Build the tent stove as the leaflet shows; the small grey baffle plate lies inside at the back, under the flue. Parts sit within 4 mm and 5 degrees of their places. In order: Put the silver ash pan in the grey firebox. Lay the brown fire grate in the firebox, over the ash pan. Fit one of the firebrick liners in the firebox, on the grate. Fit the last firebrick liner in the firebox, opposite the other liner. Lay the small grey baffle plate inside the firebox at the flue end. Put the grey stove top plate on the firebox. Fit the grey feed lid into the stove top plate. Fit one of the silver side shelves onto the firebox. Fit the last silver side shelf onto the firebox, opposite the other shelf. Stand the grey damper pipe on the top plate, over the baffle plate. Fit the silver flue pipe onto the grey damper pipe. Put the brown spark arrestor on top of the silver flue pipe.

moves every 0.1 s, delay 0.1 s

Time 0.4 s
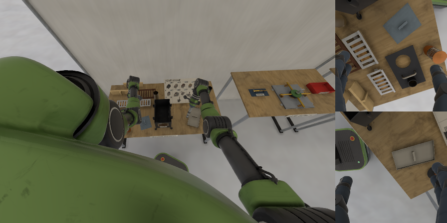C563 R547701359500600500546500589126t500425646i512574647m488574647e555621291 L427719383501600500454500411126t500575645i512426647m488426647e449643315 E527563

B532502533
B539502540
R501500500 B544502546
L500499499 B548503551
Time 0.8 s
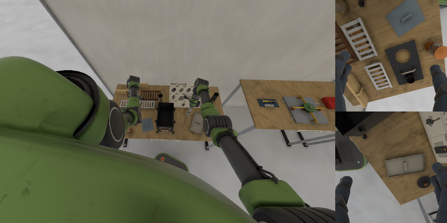C563 R547701359500600500546500589126t500425646i512574647m488574647e554620289 L427719383500600500454500411126t500575645i512426647m488426647e449642314 E527563

B552503554
B554503557
B554504558
B553504557
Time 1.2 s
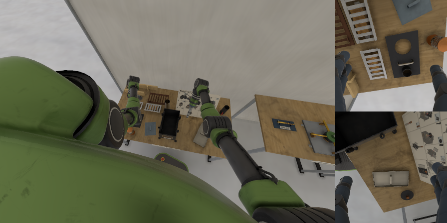C563 R547701359500600500546500589126t500425646i512574647m488574647e554621288 L427719382500600499454500411126t500575645i512426647m488426647e448642313 E527563

B552503554
B549503551
B544503547
B538502541
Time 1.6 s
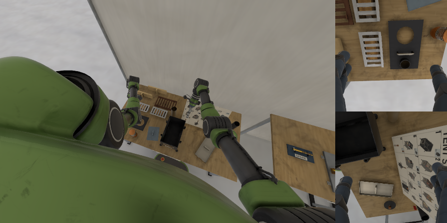C563 R546702358500600499546500589126t500425646i512574647m488574647e554621287 L427719381500600499454500411126t500575645i512426647m488426647e448643312 E527563

B532501534
B525501527
B518501519
B509500510
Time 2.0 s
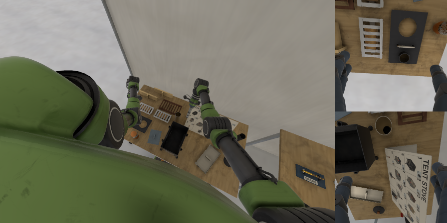C563 R547701358500600500546500589126t500425646i512574647m488574647e554621288 L427719381500600499454500411126t500575645i512426647m488426647e448643312 E527563

hold
hold
hold
hold
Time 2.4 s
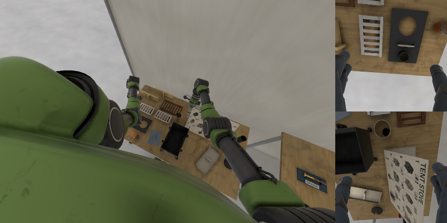C563 R547701358500600500546500589126t500425646i512574647m488574647e554622290 L427719382501600500454500411126t500575645i512426647m488426647e448643314 E527563

hold
hold
hold
hold
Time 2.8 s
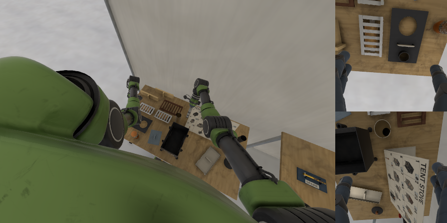C563 R547701358500600499546500589126t500425646i512574647m488574647e554621291 L427719382500600499454500411126t500575645i512426647m488426647e448642314 E527563

hold
hold
hold
hold
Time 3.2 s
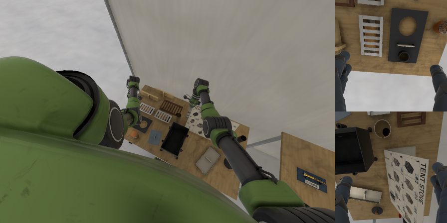C563 R547701358500600500546500589126t500425646i512574647m488574647e554621291 L427719382500600500454500411126t500575645i512426647m488426647e448643314 E527563

E497500
E478502
E448506
E418509
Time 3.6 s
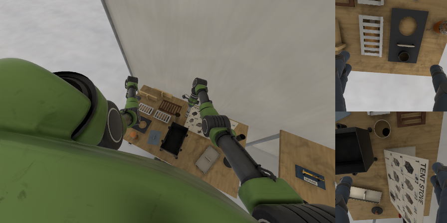C563 R542701360500600500542500591126t500425646i512574647m488574647e552621293 L421719379500600499458500409126t500575645i512426647m488426647e445642312 E525563

E404511
E412509
E441506
hold
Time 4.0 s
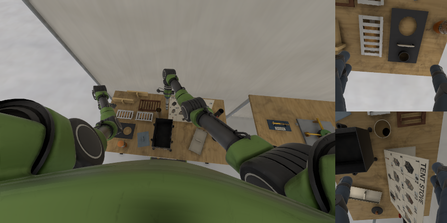C566 R495701368500600500507500600126t500425646i512574647m488574647e528620309 L375718343501600500493500400126t500575645i512426647m488426647e421642289 E504565

hold
hold
hold
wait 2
R507509498503494505500t500504500i500496500m500496500 L500492503506502501500
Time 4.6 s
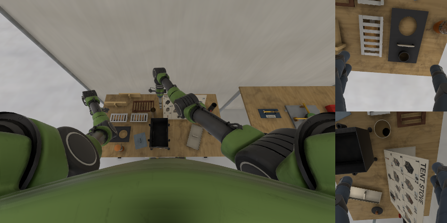C566 R485701368500600500500500600126t500425646i512574647m488574647e523620311 L368718334501600500500500400126t500575645i512426647m488426647e417642284 E500566

R513519497507487511500t500512500i500488500m500488500 L499483507513505501500
R522530493512479517500 L498465512522508502500
R529533489515472520500t500511499i500490499m500490499 L500448514528511502500
R534531483518468521500t500511499i500490499m500490499 L502430515531514502500
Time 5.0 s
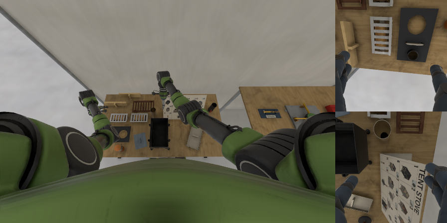C566 R489707367487599507485491599109t500436646i512562647m488562647e528627305 L368712337500599515494515401126t500575645i512426647m488426647e421645278 E500566

R537527479519465519500t500511500i500489500m500489500 L503419516532517502500
R538523475521464516500t500512500i500488500m500488500 L504413516532521504500
R539520473522463513500t500513500i500487500m500487500 L504413516532524506500
R540517471522462509500t500512500i500488500m500488500 L505417514530525509500
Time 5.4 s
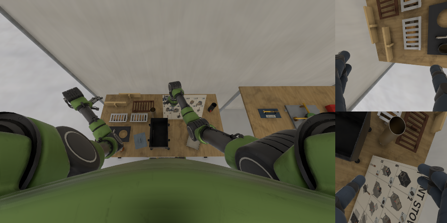C566 R498716363464592517457468584086t500448645i512551647m488551647e540643288 L367689344503589546477545414126t500575645i512426647m488426647e425649269 E500566

R541514469522462506500t500512500i500488500m500488500 L506422512528524512500
R543512467521461502500t500512500i500488500m500488500 L506437507523519512500
R544511466521460499500t500512500i500488500m500488500 L505453504518514510500
R544509465520460496500t500503500i500498500m500498500 L504473501511508506500
